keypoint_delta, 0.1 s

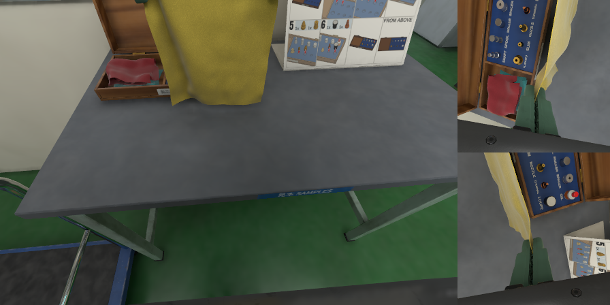R 77 95 427, -9 95 30, -6 -31 95, 2. L -151 96 411, 9 95 31, 6 30 -95, 2. Base. Head -4 53. Camera 352, 0 80 60, 100 0 0

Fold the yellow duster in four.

R488498512500499506500501498 L488497513500499504500501496 B500500500
